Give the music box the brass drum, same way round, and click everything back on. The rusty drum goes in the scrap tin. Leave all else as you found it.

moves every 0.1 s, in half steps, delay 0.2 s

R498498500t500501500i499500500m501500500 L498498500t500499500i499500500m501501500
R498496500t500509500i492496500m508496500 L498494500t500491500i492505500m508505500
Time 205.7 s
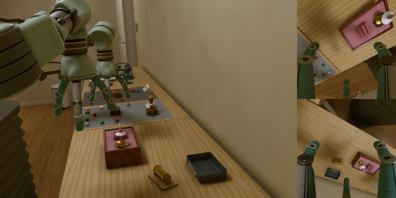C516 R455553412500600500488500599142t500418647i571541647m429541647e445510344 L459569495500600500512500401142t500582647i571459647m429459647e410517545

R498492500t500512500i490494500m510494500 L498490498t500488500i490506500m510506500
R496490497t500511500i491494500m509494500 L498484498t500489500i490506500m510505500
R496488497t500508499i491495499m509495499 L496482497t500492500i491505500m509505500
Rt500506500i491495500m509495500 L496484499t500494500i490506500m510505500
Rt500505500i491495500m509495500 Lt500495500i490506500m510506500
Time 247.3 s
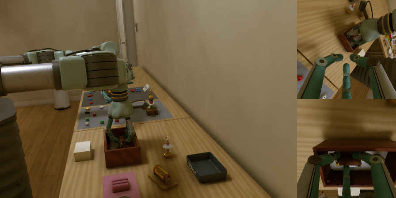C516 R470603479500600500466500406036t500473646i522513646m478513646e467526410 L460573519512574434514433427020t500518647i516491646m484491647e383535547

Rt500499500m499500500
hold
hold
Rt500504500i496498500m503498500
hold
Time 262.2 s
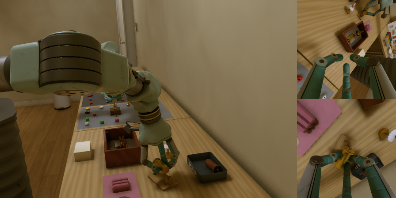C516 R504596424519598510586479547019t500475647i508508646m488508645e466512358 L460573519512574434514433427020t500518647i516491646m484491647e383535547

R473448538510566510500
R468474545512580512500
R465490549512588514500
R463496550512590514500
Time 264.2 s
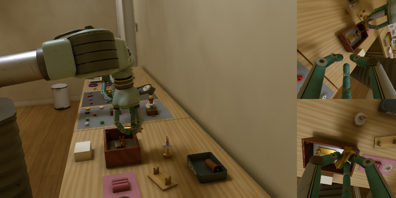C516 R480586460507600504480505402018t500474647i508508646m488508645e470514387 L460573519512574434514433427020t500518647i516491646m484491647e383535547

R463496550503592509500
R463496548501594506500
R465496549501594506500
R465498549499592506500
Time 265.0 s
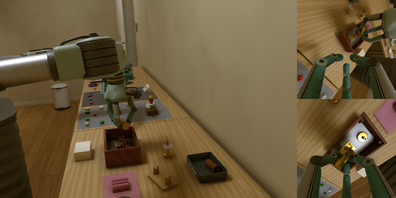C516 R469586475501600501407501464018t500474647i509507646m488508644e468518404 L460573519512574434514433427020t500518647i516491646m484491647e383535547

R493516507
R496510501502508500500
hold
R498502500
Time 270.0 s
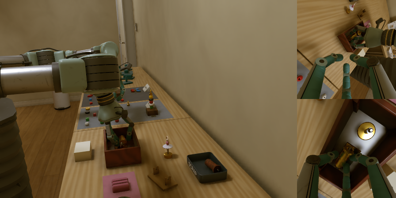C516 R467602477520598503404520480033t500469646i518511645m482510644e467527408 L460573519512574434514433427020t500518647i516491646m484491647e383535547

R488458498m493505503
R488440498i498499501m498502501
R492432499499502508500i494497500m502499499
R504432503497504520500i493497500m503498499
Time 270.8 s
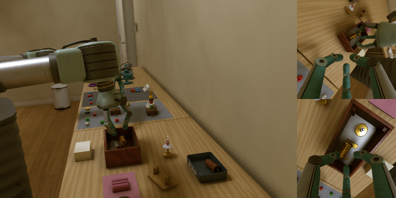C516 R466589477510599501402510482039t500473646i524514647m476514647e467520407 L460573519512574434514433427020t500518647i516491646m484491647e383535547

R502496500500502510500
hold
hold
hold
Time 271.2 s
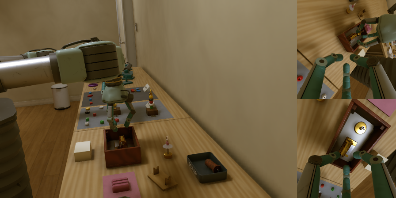C516 R467588478501600500401501483039t500473646i524514646m476514647e467520408 L460573519512574434514433427020t500518647i516491646m484491647e383535547

R483490495t500495500i504502500m496502500
R461482489t500487500i511506500m489506500
R424480481500498500500t500479500i518510500m482510500
R393486473t500481500i517510500m483510500
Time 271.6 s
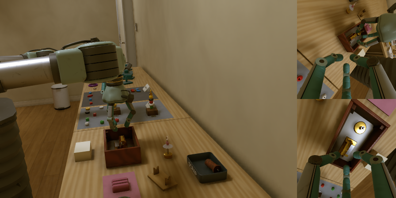C516 R467588478500600500401500483040t500472646i524514647m476514647e467521408 L460573519512574434514433427020t500518647i516491646m484491647e383535547

R372492468
R362496464
R364506464500500502500
R374516466
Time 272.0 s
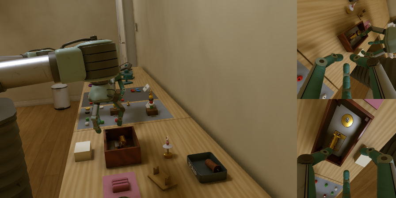C516 R451586474501600500402501482084t500450647i543525647m457525647e468520406 L460573519512574434514433427020t500518647i516491646m484491647e383535547

R409526476
R444530486
R475526494
R489520496
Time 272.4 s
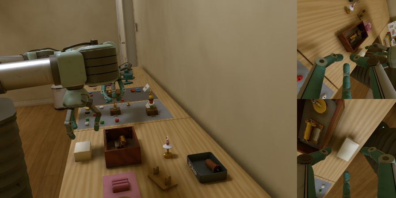C516 R432589470500600500402500483086t500449647i544526647m456525647e467524409 L460573519512574434514433427020t500518647i516491646m484491647e383535547

hold
R497506495
hold
hold
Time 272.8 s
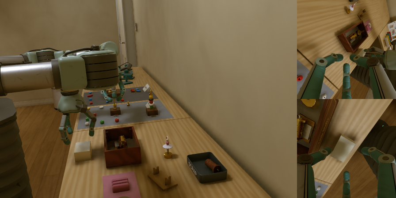C516 R430592469500600500402500483086t500449647i544526647m456525647e467526410 L460573519512574434514433427020t500518647i516491646m484491647e383535547

hold
hold
R500514498
R502530498
R504548499
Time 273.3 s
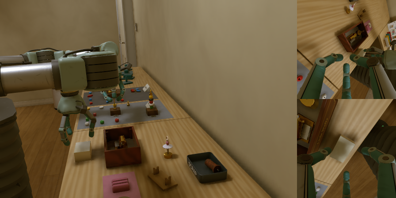C516 R430592469500600500402500483086t500449647i544526647m456525647e467526410 L460573519512574434514433427020t500518647i516491646m484491647e383535547

R504554499
R502550498
R500538498
R500524498
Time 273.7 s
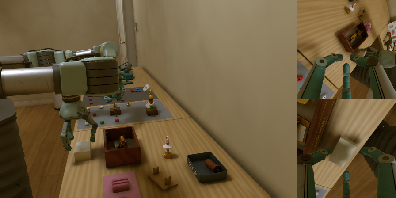C516 R431600469499600500402499483086t500449647i544526647m456525647e467532409 L460573519512574434514433427020t500518647i516491646m484491647e383535547

hold
R500506498
R498502498
hold
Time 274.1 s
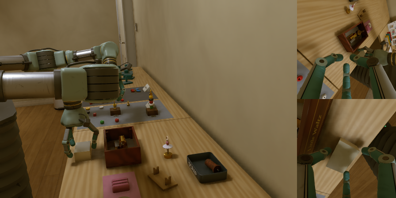C516 R431604469500600500402500482086t500449647i544526647m456525647e466534409 L460573519512574434514433427020t500518647i516491646m484491647e383535547

hold
hold
Rt500509500i493496500m507496500
Rt500502500i497498500m503499500
Rt500506499i492495499m508496499
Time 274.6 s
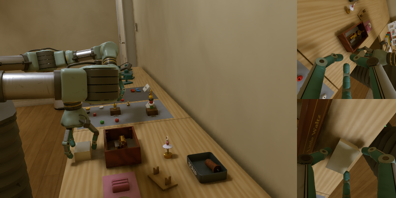C516 R431604469500600500402500483084t500451647i543525647m457525647e466534409 L460573519512574434514433427020t500518647i516491646m484491647e383535547

Rt500505500i496497500m504498500
Rt500505500i496498500m504497500
Rt500501500i499499500m501499500
Rt500504499i494496499m506496499
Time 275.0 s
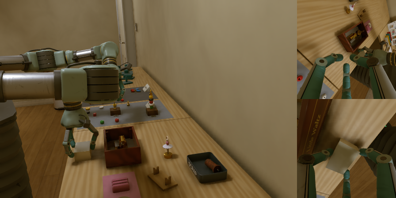C516 R431604469500600500402500483073t500455647i538523647m462522647e466534409 L460573519512574434514433427020t500518647i516491646m484491647e383535547

Rt500508499i490493498m510493498
R498486498t500510499i489492498m511493498
R498466498t500512498i491493498m510492498
R500436498
R500404500i494493498m506492498
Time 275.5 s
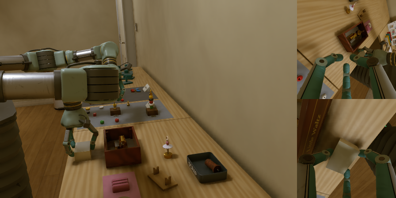C516 R431604469500600500402500483066t500455647i533521646m467521646e466534409 L460573519512574434514433427020t500518647i516491646m484491647e383535547

R518394503t500511498i494492498
R549402509
R584430517i495491498m505491498
R612458521
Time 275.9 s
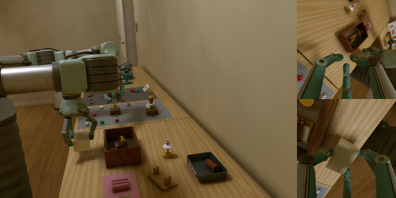C516 R433590469500600500402500483065t500455647i532521646m468521646e467523408 L460573519512574434514433427020t500518647i516491646m484491647e383535547

R625480526
R628492524500502498500
R610498521i496492499m504491499
R581504514
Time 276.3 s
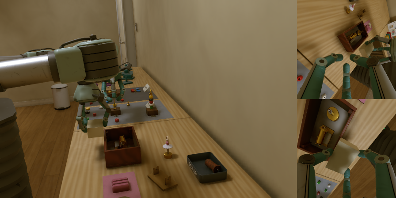C516 R449584473499600500402499483065t500455647i533520646m468520646e468518405 L460573519512574434514433427020t500518647i516491646m484491647e383535547

R551506509
R528506503
R514504500
Ri497491498m503491498
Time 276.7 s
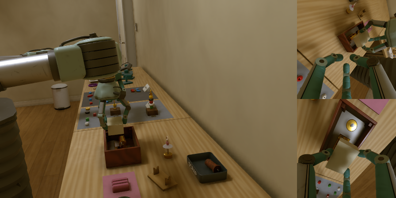C516 R463585476500600500401500483065t500455647i533520646m467520646e468518406 L460573519512574434514433427020t500518647i516491646m484491647e383535547

hold
Ri492494498m509494498
hold
hold
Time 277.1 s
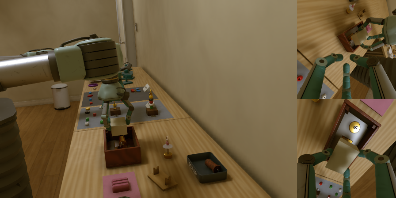C516 R464585476500600500401500483065t500454647i533519646m467519646e468518406 L460573519512574434514433427020t500518647i516491646m484491647e383535547

hold
Rm505492498
hold
hold
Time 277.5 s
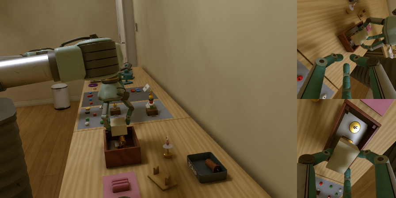C516 R464585476500600500401500483063t500455646i531520646m469521646e468518406 L460573519512574434514433427020t500518647i516491646m484491647e383535547

hold
R500512498
R502530498502502500500i495493498m505492498
R502546498
R502554498
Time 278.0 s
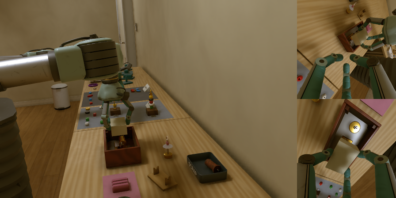C516 R464586476500600500401500483063t500455646i531520646m469520646e468520406 L460573519512574434514433427020t500518647i516491646m484491647e383535547

R500554498
R498552498
R496542497i496492498
R498532498
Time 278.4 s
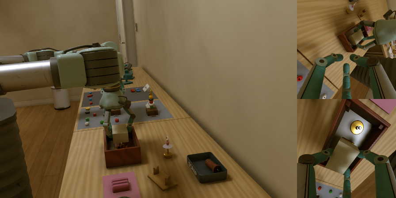C516 R465594476500600500401500484063t500455646i530520646m469520646e468524406 L460573519512574434514433427020t500518647i516491646m484491647e383535547

R498518498500500498500
R498508498m504491498
hold
hold
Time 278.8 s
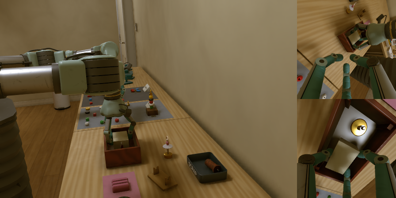C516 R465600476500600500401500484063t500455646i531520646m469520646e468528406 L460573519512574434514433427020t500518647i516491646m484491647e383535547

Rt500515497i493490498m507489497
R500502500t500523494i483484493m516483492
R498506500t500528492i477481489m522479489
R498508500t500528492
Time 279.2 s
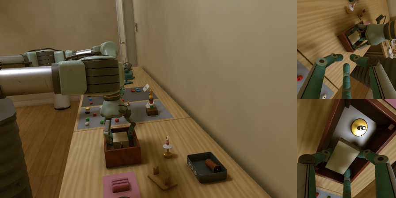C516 R464600476501600500401501484063t500455646i531519646m469520646e468528406 L460573519512574434514433427020t500518647i516491646m484491647e383535547

R498514498i482482491
R500518498i488482493m515479491
R500522498i494482495m508480493
R500526498
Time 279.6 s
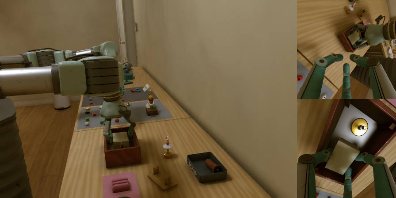C516 R464601476501600501401501484051t500455646i520518643m479519643e468529406 L460573519512574434514433427020t500518647i516491646m484491647e383535547

Ri495481496m507479494
Ri487485493m515485492
R499516496
R497508495
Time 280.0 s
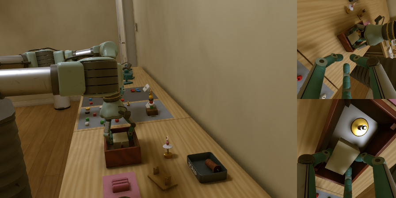C516 R465601476502600501401502484051t500455646i520518643m479519643e468529407 L460573519512574434513433427020t500518647i516491646m484491647e383535547

R497500495
R497494495
R497494495
hold
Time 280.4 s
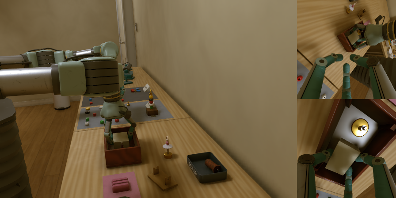C516 R465601476502600501401502484051t500456646i519520643m480520643e468529407 L460573519512574434514433427020t500518647i516491646m484491647e383535547

hold
hold
hold
hold
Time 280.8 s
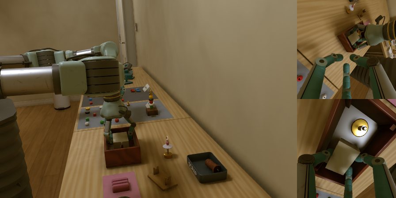C516 R465601476502600500401502484051t500456646i519520643m480520643e468529406 L460573519512574434514433427020t500518647i516491646m484491647e383535547

R498496498
Rt500514498i493492497m508492497
Rt500501500i499500500m500500501
Rt500499500i501501500m499501500
Rt500497500i503501500m497501500
Rt500497500i504501500m497501500
Rt500492500i514504501m486504501
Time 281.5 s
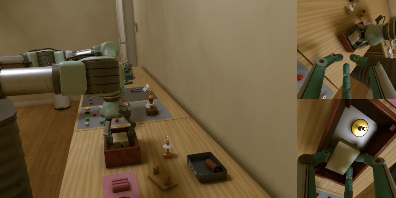C516 R465601476501600501401501484054t500454646i519521644m479522644e468529406 L460573519512574434514433427020t500518647i516491646m484491647e383535547

Rt500494500i522508502m480507501
Rt500493500i527507502m477507501
Rt500492501i525508501m479505501
Rt500491501i520506500m483504501
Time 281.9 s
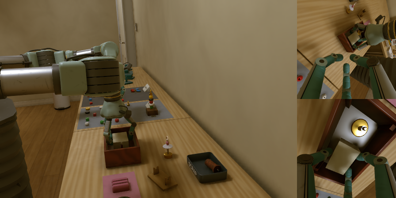C516 R465601476501600500401501484069t500452646i531522645m467523645e468529406 L460573519512574434514433427020t500518647i516491646m484491647e383535547

Rt500491500i514506499m483505500
Rt500491500
R500498500t500498500i501505500m491504500
R500494500500500502500t500501500i494503501m497503500
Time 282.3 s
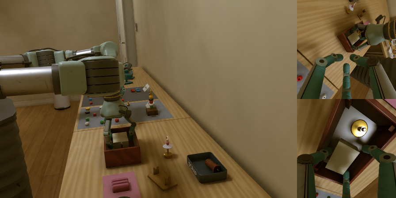C516 R465600476501600501401501483086t500450647i551523646m458522646e468528406 L460573519512574434514433427020t500518647i516491646m484491647e383535547

R500484500i493502501m499502500
R500470500i493501500
R500452500i498502500m501501500
R498434498i497499500m500501500
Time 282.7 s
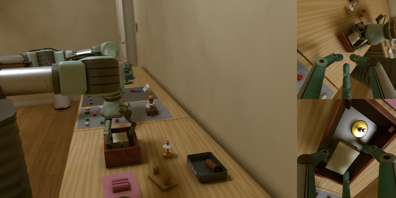C516 R465600476500600501401500483084t500452647i547525647m458523647e468528406 L460573519512574434514433427020t500518647i516491646m484491647e383535547

R502428478500504500500
R506434444500512500500
R510450408500522500500
R515470381500530500500
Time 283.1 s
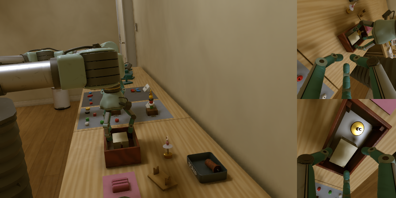C516 R465590475500600501401500484082t500451647i543525647m458525647e468521403 L460573519512574434514433427020t500518647i516491646m484491647e383535547

R515486365500532502500
R516494359500534502500
R514498358498534502500
R514498358498534500500
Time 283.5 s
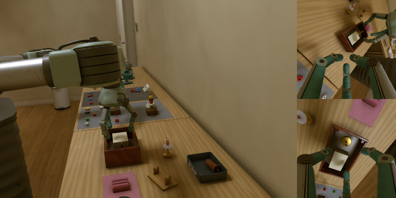C516 R468586457500600501400500499082t500451647i543524647m458525646e470520383 L460573519512574434514433427020t500518647i516491646m484491647e383535547

R514498360498534500500
R516498359500534500500
R515510369500532500500
R512530384500528500500
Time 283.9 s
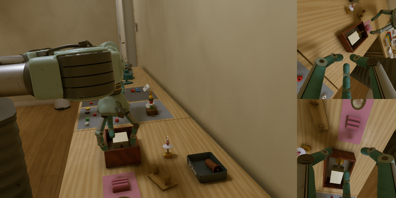C516 R471586435500600500402500518082t500451647i543524647m458525646e468520361 L460573519512574434514433427020t500518647i516491646m484491647e383535547

R507544414498520500500
R505546450498512500500
R500538478 L496498499
R499526494
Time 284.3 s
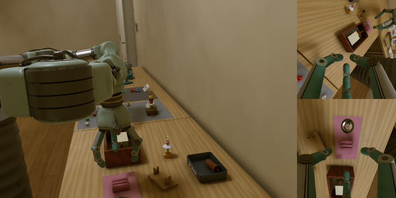C516 R473590417500600501405500532082t500451647i543524647m458525646e463524347 L460573519512574434514433427020t500518647i516491646m484491647e383535547

hold
R498506500
hold
hold
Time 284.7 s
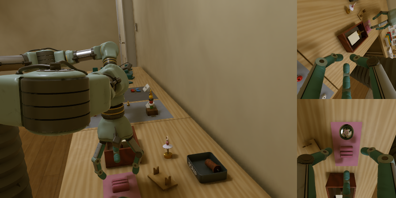C516 R473595415500600500406500533082t500451647i543524647m458525646e463526346 L460573519512574434514433427020t500518647i516491646m484491647e383535547

hold
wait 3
R495498503
hold
hold
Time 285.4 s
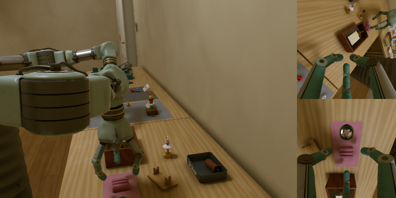C516 R473595415500600500406500533082t500451647i543524647m458525646e463526346 L460573519512574434514433427020t500518647i516491646m484491647e383535547

R498496502
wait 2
R498514500t500505500i496498500m504497500
R500532500
R500552500t500505500i496498500m504497500
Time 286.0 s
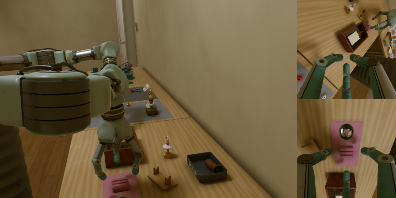C516 R473595416500600500406500533082t500451647i543524647m458525647e463526347 L460573519512574434514433427020t500518647i516491646m484491647e383535547

R500558500t500504500i496498500m504498500
R500552500500500500500t500504499i495497499m505497499
R498538500t500512498i485492497m515492497
R498522500t500504499i496497499m504498499
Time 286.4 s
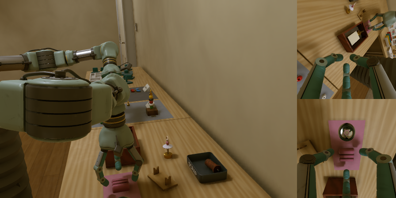C516 R473603416500600500406500533070t500457647i538522647m463521647e463531348 L460573519512574434514433427020t500518647i516491646m484491647e383535547

R498512500t500498501i502501501m497502501
R498506500i507504502
hold
Ri502501500
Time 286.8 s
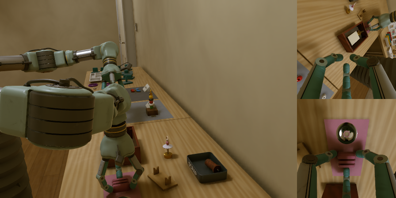C516 R473608416500600500406500533061t500461646i533519646m467519646e463532348 L460573519512574434514433427020t500518647i516491646m484491647e383535547

hold
hold
Rt500505500i496498500m504497500
hold
Rt500505500i496498500m504498500
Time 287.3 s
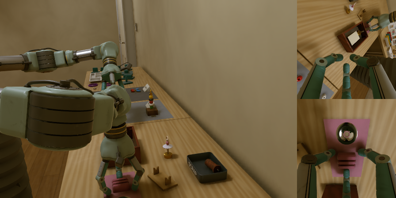C516 R473608416500600500406500533065t500460647i535520647m465520647e463532348 L460573519512574434514433427020t500518647i516491646m484491647e383535547

Rt500506500i496498500m504498500
Rt500506500i496497500m504498500
Rt500506500i496497500m504498500
Rt500501500i499499500m504498500
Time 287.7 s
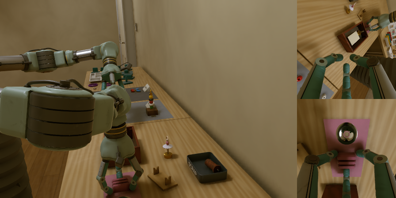C516 R473608416500600500406500533052t500468647i530518647m470517647e463532348 L460573519512574434514433427020t500518647i516491646m484491647e383535547

Rt500503499i497498499m503498499
Rt500509496i489493496m510494496
Rt500516494i481489493m517490493
R498484500t500517494i479488492m519489492
R498462500
R498430500
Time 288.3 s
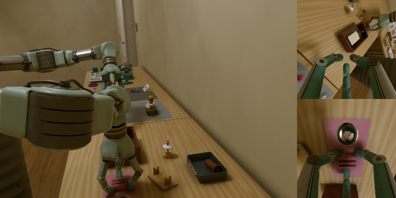C516 R473608416500600500406500533048t500470646i529517646m472516646e463532348 L460573519512574434514433427020t500518647i516491646m484491647e383535547

R498396500t500515495i481488492
R493384517
R486390548
R477418585
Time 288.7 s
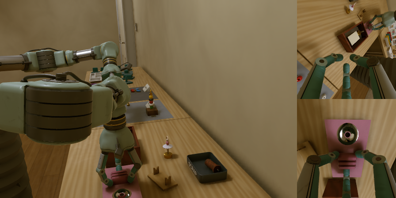C516 R474597416500600500406500533047t500471646i528517646m472516646e463526347 L460573519512574434514433427020t500518647i516491646m484491647e383535547

R470450617e537472614
R466476636500502500500
R463490644
R465494644
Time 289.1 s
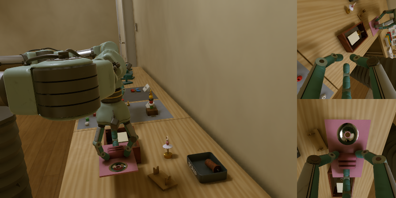C516 R471585428500600500406500533047t500471646i528517646m472516646e468521361 L460573519512574434514433427020t500518647i516491646m484491647e383535547

R464496640500502500500
R467502618
R475508587
R485512552
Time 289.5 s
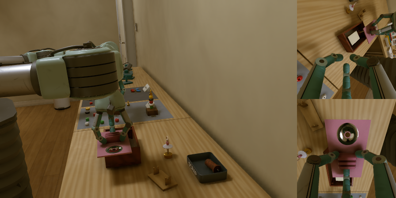C516 R465585451500600500406500534047t500471646i528517646m472516646e470521383 L460573519512574434514433427020t500518647i516491646m484491647e383535547

R491512527
R496506511
R497502506
R498500502
